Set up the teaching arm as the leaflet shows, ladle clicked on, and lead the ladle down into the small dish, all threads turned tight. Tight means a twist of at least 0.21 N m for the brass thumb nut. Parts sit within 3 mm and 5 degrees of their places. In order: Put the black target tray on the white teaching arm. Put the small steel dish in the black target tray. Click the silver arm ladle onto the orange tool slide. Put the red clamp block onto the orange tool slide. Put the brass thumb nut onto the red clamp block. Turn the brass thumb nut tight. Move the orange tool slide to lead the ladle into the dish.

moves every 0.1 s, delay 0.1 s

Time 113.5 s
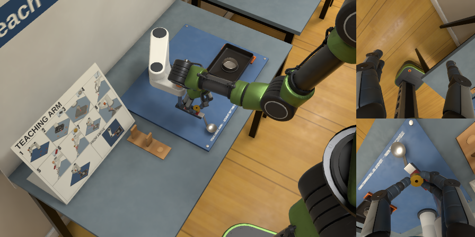C555 R522798472499600501404499472018t500482644i512517646m488518646e578720423 L439783301488599508481490598126t500575645i512426647m488426647e533719298

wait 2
Rt500513496i500489497m500490497
Rt500510497i500492498m500492498
hold
Rt500509497
R500498501t500508497i500493498m500493498
Rt500507498i500494498m500494498
hold
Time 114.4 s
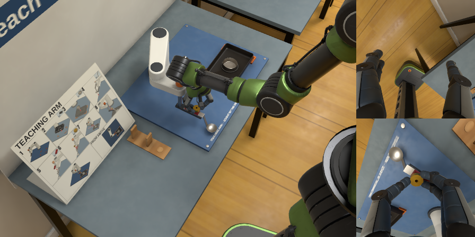C555 R522798472500600500401500484019t500482645i512518646m488518646e576719425 L439783301488599508481490598126t500575645i512426647m488426647e533719298

Rt500508497
Rt500509497i500493498m500493498
Rt500511496i500492497m500492497
Rt500505499i500496499m500496499
R501498501500497500500t500499500i500501500m500501500
R501498501500484501500t500498500i500502500m500502500
R500499501500465501500t500497500i500503500m500503500
R501500500501448501500t500497500i500503500m500504500
R501500500501440500500m500502500
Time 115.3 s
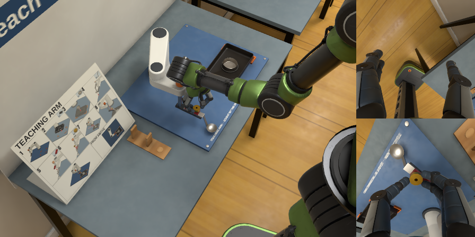C555 R521798472499600499406499467024t500479646i512520646m488519646e577720424 L439783301488599508481490598126t500575645i512426647m488426647e533719298

R502499499501437500500m500501500
R501499500501437500500t500499500i500501500m500501500
R501500500501436500500i500501500
R501500500501436501500t500499500
R501500500501437501500
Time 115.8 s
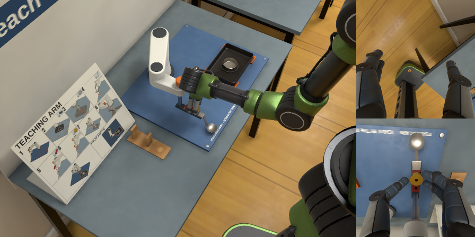C555 R521798472500600499470499405029t500476646i512522647m488522646e590724415 L439783301488599508481490598126t500575645i512426647m488426647e533719298

R501499500501439501500m500501500
R500499500501449502500
R500499501501468502500
hold
hold
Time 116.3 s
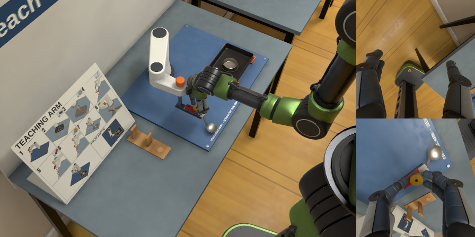C555 R521797472500600500549500413030t500476646i512523647m488523646e600724410 L439783301488599508481490598126t500575645i512426647m488426647e533719298

hold
hold
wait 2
R502500499
R502501499
R502501499
